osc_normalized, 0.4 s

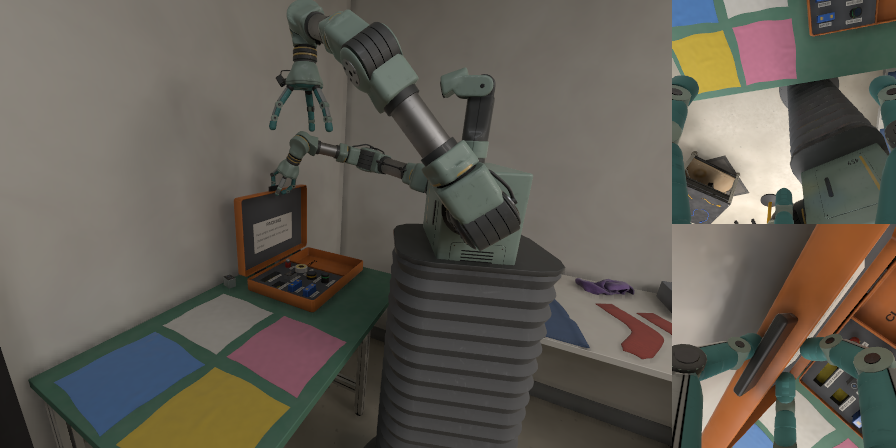R 682 -447 374, 48 -17 -86, -80 30 -51, 34, tips 0 -28 146, 19 13 144, -19 13 144. L 454 -1 636, 0 0 -100, 0 -100 0, 142, tips 0 82 147, 71 -41 147, -71 -41 147. Base. Camera 246 818 622, 13 -95 -28, -99 -15 4

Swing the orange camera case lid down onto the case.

[-0.222, 0.080, 0.024, 0.041, 0.128, 0.001, 0.29, 0.000, -0.013, 0.001, -0.003, -0.001, -0.005, 0.003, -0.001, -0.005, -0.002, 0.001, 0.001, 0.000, 0.000, 0.000, -1.00, 0.000, 0.000, 0.000, 0.000, 0.000, 0.000, 0.000, 0.000, 0.000, 0.000, 0.000, 0.000]
